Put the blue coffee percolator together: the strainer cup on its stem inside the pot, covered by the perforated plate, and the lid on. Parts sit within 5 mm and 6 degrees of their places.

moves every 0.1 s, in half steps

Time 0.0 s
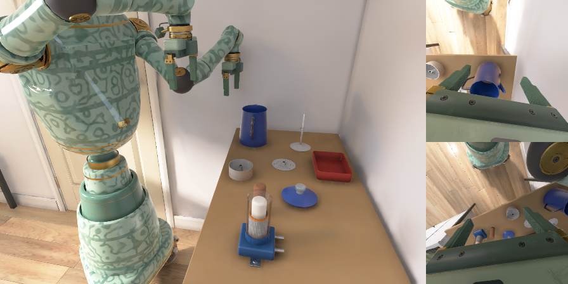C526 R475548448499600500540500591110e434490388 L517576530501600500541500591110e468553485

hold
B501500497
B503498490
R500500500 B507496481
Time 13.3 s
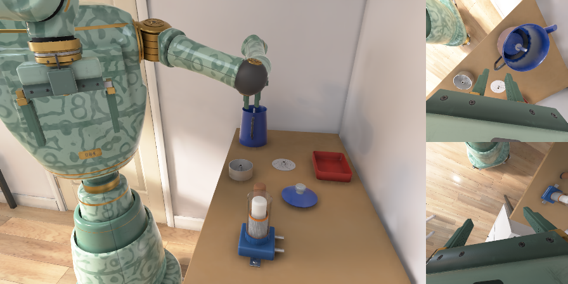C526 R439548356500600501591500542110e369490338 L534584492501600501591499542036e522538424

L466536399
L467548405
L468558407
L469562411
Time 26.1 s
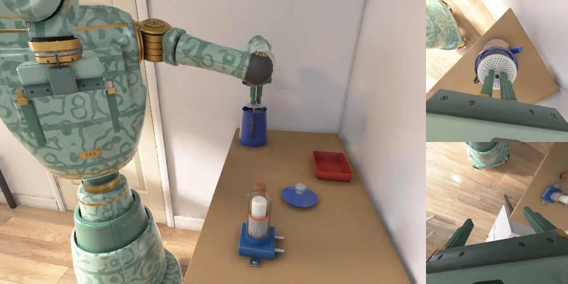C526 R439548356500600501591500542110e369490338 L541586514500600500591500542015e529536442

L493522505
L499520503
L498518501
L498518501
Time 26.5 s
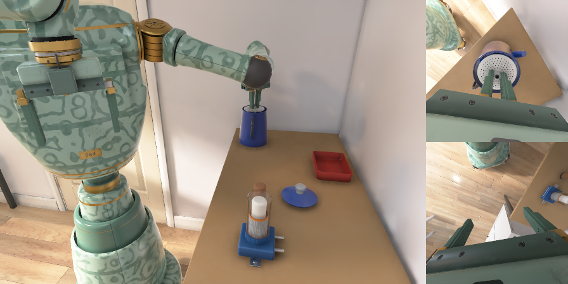C526 R439548356500600501591500542110e369490338 L540591515500600500591500542015e528539443

L500520500
L500518500
L500510500
hold
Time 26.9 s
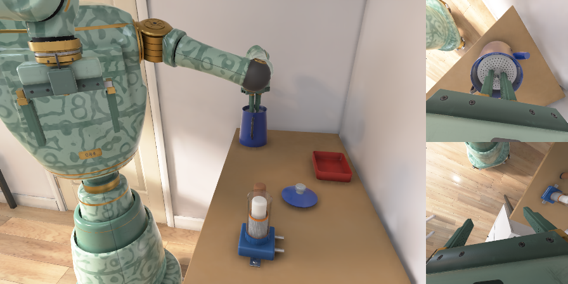C526 R439548356500600501591500542110e369490338 L540594515500600500591500542015e528541443

hold
L498500501500500500520
hold
hold
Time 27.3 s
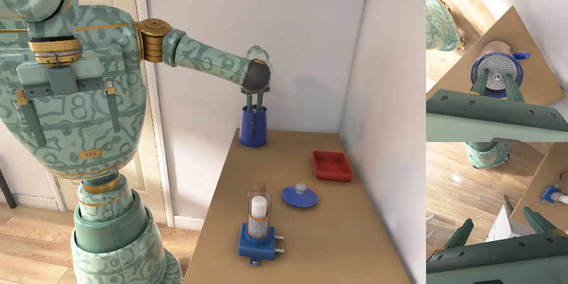C526 R439548356500600501591500542110e369490338 L540594515500600500591500542036e528541443

L500498500
L500494500
L500478500
L500460496500500500519
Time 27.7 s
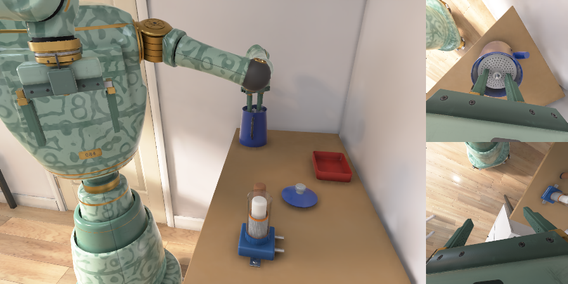C526 R439548356500600501591500542110e369490338 L540592515500600500591500542035e528540443

L506454472e499484477
L511460443
L517474415
L520488396
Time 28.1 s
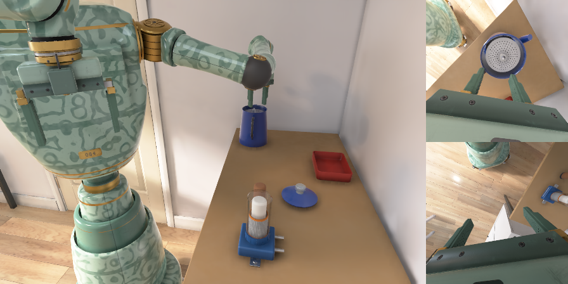C526 R439548357500600501591500542110e369490338 L542584504500600500591500542054e526537433

L520502392
L521512394
L521522394
L521528396
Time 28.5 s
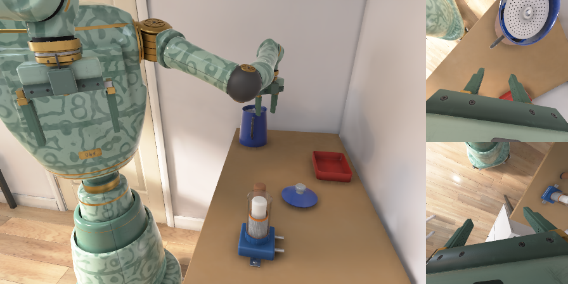C526 R439548356500600501591500542110e369490338 L547586481500600501591500542054e516541415

L521534396
L521538400
L521540400
L520542398
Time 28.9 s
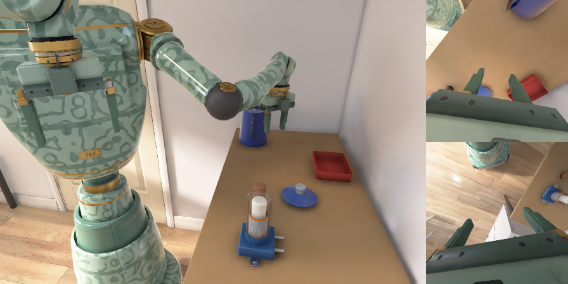C526 R439548356500600501591500542110e369490338 L552594459500600500591500542054e503549405

L520540398
L522540398
L523538399499500498500
L523536399
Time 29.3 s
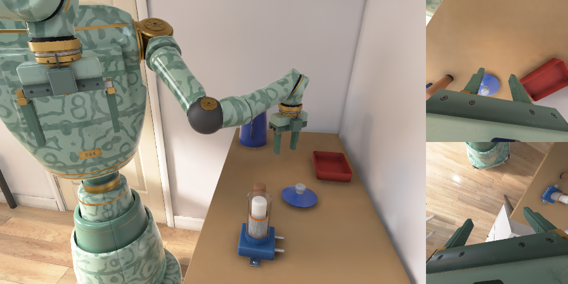C526 R439548356500600501591500542110e369490338 L556603437499600500591500542054e492557402

L523532399
L523530404
L520526422
L514518446
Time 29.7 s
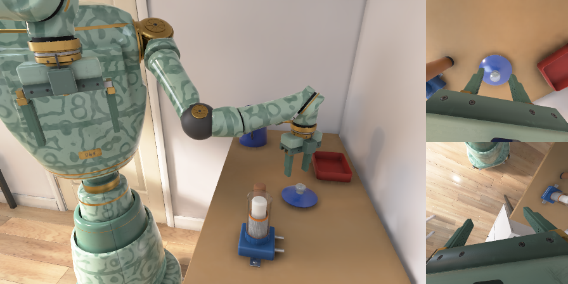C526 R439548356500600501591500542110e369490338 L560610417499600501591501542054e489560402

L508508473
hold
hold
hold
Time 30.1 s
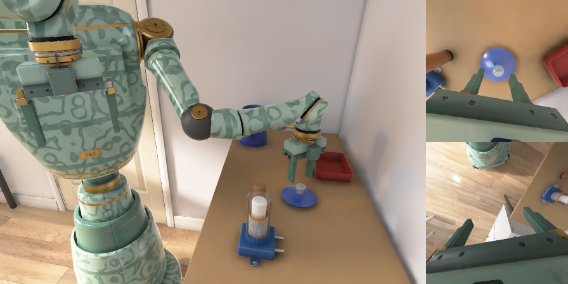C526 R439548356500600501591500542110e369490338 L561611413500600500591500542054e489560403

L506512500
L511526495499500498500
L510534498
L504532500
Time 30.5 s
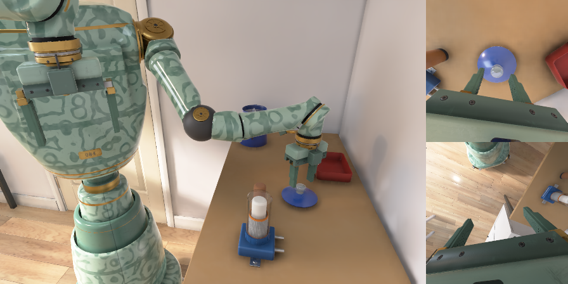C526 R439548356500600501591500542110e369490338 L563616412500600500591500542054e490562405

L500528500
L498522501
L500512500
hold
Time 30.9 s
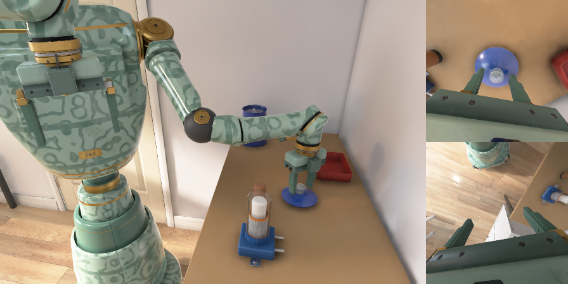C526 R439548356500600501591500542110e369490338 L563620412500600500591500542054e490564406

hold
hold
L498498501500500500460
L498500501500500500460
L500500500500500500460
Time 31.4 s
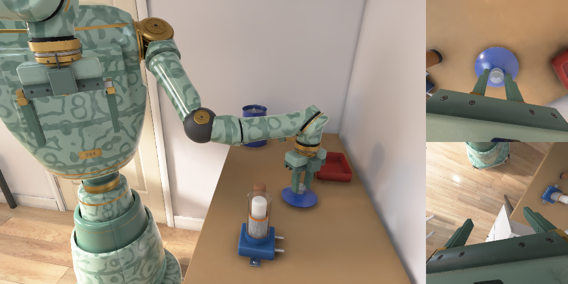C526 R439548356500600501591500542110e369490338 L563620412500600500591500542029e490564406

L501500502500502500490
L499488503500500500490
L498466505500500500490
L492446523
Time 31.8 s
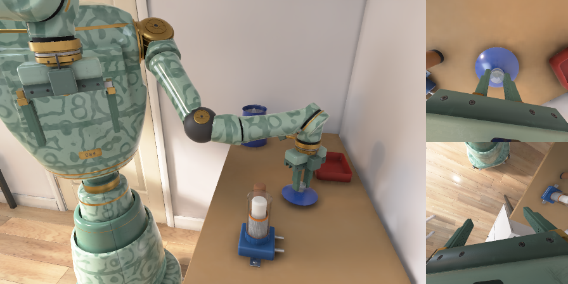C526 R439548356500600501591500542110e369490338 L563618413500600500591500542029e490563406

L485436552
L479438578
L477442590
L475444595
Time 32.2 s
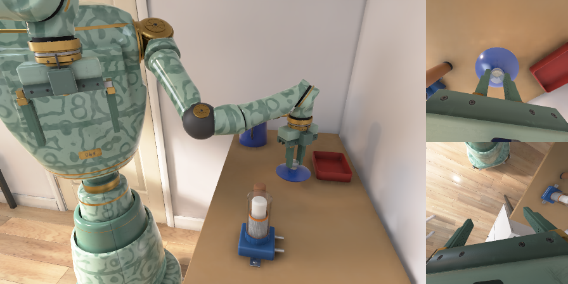C526 R439548356500600501591500542110e369490338 L559605427501600499591499541029e490559402

L475444595
L473444596
L473442596
L475442595501500502500
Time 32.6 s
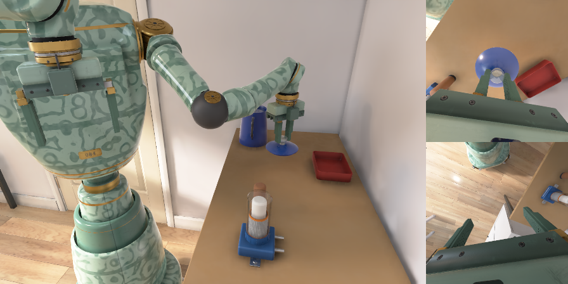C526 R439548356500600501591500542110e369490338 L554593447501600499591499542029e497551402

L475444595
L475446595
L475448595
L473452600501500502500
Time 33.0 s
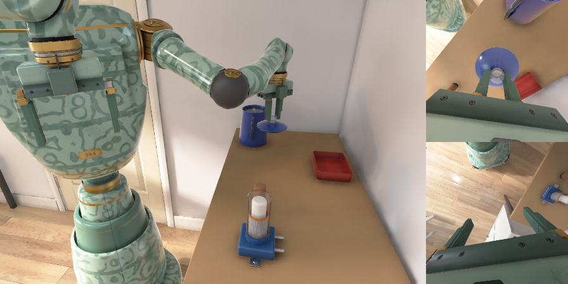C526 R439548356500600501591500542110e369490338 L549582467501600499591499542029e509539406

L472458603
L472470605
L473480607
L475490606
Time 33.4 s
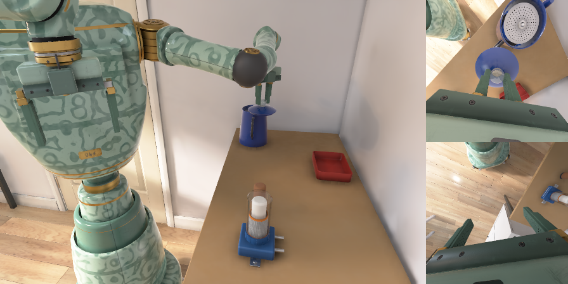C526 R439548356500600501591500542110e369490338 L543576489500600499591500542029e522530420

L474500604
L478506592
L482508570
L488506544
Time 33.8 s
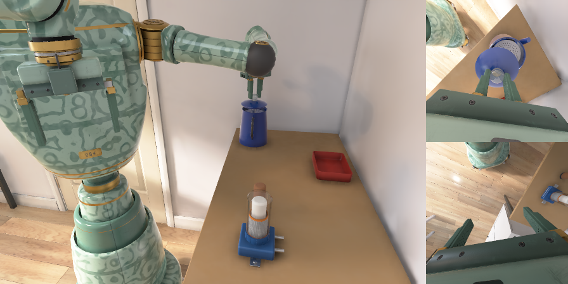C526 R439548357500600501591500542110e369490338 L538577508500600499591500542029e529528436

hold
hold
hold
hold
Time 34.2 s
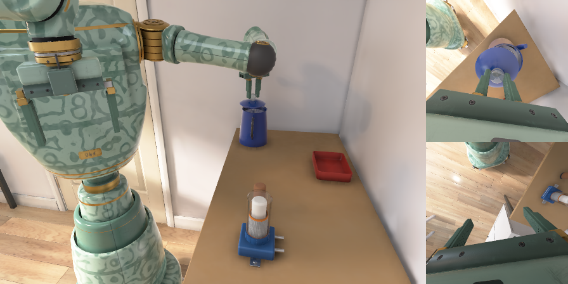C526 R439548356500600501591500542110e369490338 L537577510500600500591500542029e530529438

L510508513
L518518523
L516522522
L507522512
